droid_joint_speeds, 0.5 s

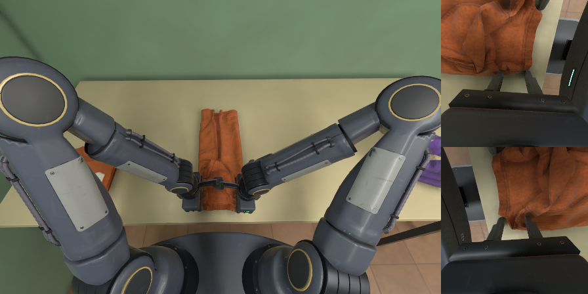R joints 10 44 43 138 -82 42 11, 285 -61 16, 8 14 -99, 100 0 8, 46. L joints -18 33 8 139 -62 19 -6, 290 70 19, 9 -14 -99, -100 -1 -9, 46. Torso joints 476. Base. Head 0 54. Camera 45 0 680, 58 0 -81, 0 -100 0

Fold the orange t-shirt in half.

[-0.01, 0.02, -0.02, 0.00, -0.03, -0.01, 0.02, 0.58, -0.03, 0.04, -0.05, -0.01, -0.06, -0.04, 0.05, 0.58, 0.000, 0.000, 0.000, 0.000, 0.00, 0.00]
